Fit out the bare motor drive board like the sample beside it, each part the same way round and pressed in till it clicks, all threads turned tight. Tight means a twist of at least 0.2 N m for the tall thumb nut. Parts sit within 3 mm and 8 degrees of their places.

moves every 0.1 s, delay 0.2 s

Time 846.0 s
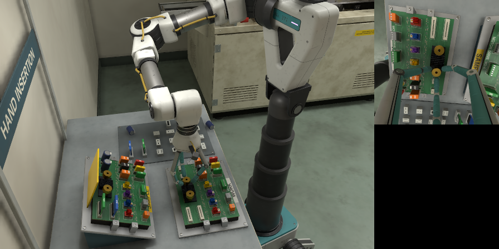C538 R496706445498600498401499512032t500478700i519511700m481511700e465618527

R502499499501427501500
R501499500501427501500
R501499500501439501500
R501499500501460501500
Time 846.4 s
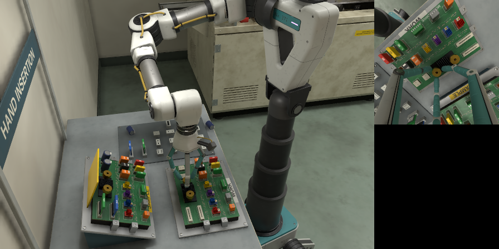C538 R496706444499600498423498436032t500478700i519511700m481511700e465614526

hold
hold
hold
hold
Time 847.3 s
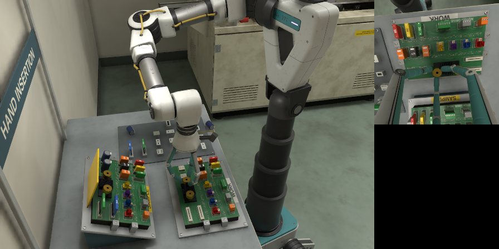C538 R496706445499600498458498409024t500482700i517509700m485509700e464611525

Rt500502499i496498498m504498498
Rt500507497i489494496m511494495
Rt500509496i486492495m513492494
R501499499500503500500
R501499499500521500500
R501499499499542499500
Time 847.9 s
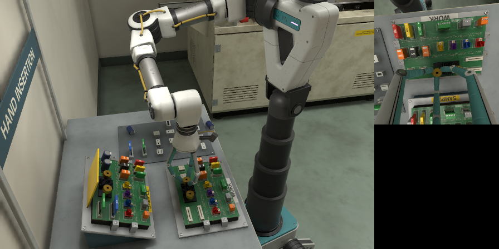C538 R496706445499600499458498409020t500484699i516509699m487508699e464611525

R502499500499558499500
R502499500499566499500
R501498499499569499500
R501499499499570499500
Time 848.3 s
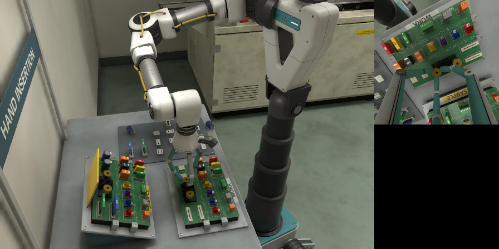C538 R496706445499600498430498429020t500484699i516508699m487507699e464613525

R501498499499570499500
R501499499499570500500
R501499499499570499500
R501499499499570499500t500512497i485494495m515492495
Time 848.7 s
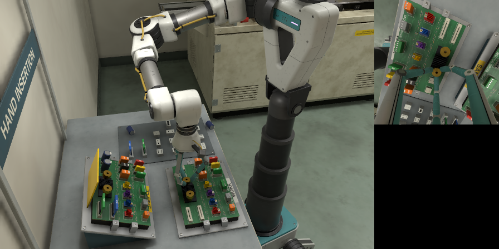C538 R497706445499600498400499507020t500483699i515507699m487507699e465617527

R501499499499570499500t500513496i483493494m517491494
R500498499499569500500t500514495i483492493m518491493
R500499500499569500500
R500498500499570500500
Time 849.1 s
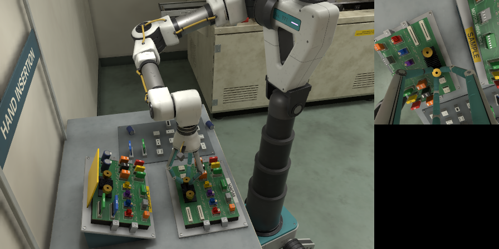C538 R497706445499600498426500567019t500484699i515508699m487507699e466622528

R500499500499570499500t500513496
R500499500499570499500
R500499500499570499500
R500499500499570499500
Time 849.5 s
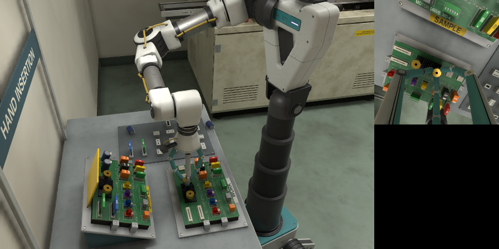C538 R497707444499600498503502600019t500484699i514508699m486507699e468627529

R500499500499570499500e506514504
R500498501499570499500
R500499501500570499500
R500499501500570499500i484490494m518490493
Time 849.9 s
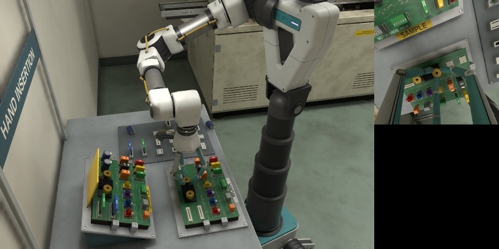C538 R497707444499600498571502570019t500484699i514508699m486508699e470632530

R501499501500570499500
R501499501500566500500
R501498501500548500500
R501498501500528500500i482491493m518488492
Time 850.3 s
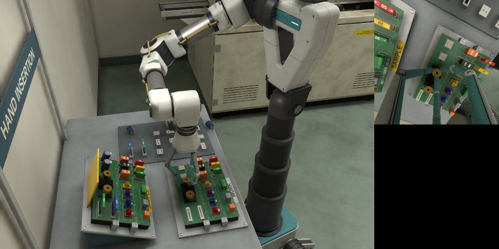C538 R497707444499600498600501501019t500485699i515508699m487508700e472637531

hold
Ri481493493m517486492
hold
Rm516485492
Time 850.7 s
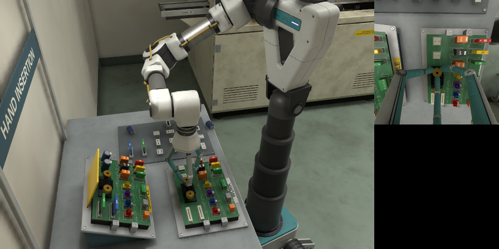C538 R496707444499600498595501468019t500485699i516507699m488510699e474641531

Rt500506498i490496497m508492497
Rt500499500i500499500m501500500
R502499501i501500500m500501500
Rt500498500i501500500m499501500
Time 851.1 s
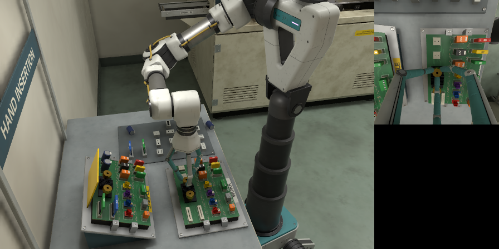C538 R496707444499600498595501467020t500485699i516508699m487510700e474641531

Rt500498500i502501500m499500499
Rt500497500i503501500m499500499
Rt500497500m498501499
Rm498501500
hold
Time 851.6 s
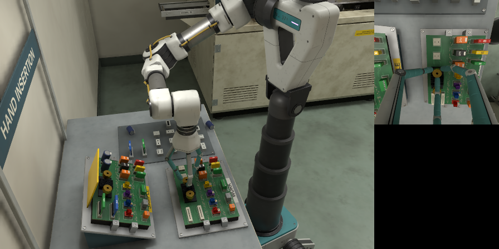C538 R496706445499600499595501468025t500482699i518509700m484512700e474641531

Rt500499500i500501500m498500500
R501499499500490500500t500498501
R501499499500472501500i500502500m498499500
R501499500501456501500
R501499500501446501500
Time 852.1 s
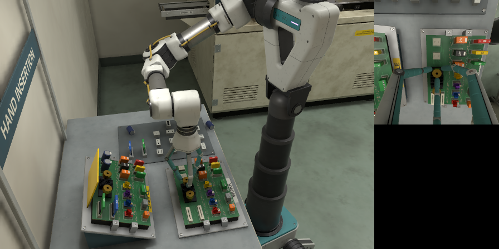C538 R496707445499600499595501468030t500479699i520510700m482512699e474641531

R501499500501452501500
R501499499500468501500
R501499499
R502499500500494500500
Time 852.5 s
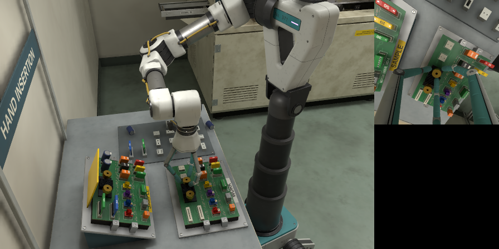C538 R496707445499600499599502513032t500478700i520511700m481511699e472636531

hold
hold
hold
hold
